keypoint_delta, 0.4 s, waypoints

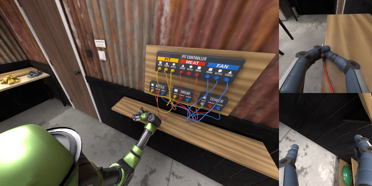R 379 778 110, 61 47 64, 67 -74 -9, 126, tips 0 -75 146, 12 74 147, -12 74 147. L -47 640 568, -82 46 35, 45 13 89, 0, tips 0 6 142, 12 2 142, -12 -13 148. Base. Head 27 34. Camera 1515, 0 57 82, 100 0 0

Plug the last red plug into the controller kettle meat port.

R500500500t500500500i500500500m500500500 L512451436521497534516500537t500480489i500513493m500531483 B500500500
